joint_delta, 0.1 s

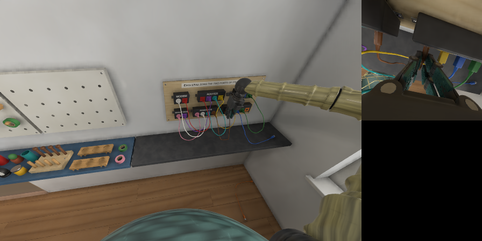R joints 120 65 56 105 -86 -71 37, 746 -428 924, 19 0 -98, 2 -100 0, 11. Torso joints 575. Base. Camera 134 -12 1433, 76 -10 -65, -13 -99 0

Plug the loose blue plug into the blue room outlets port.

R499491500488505502496489 B500500500
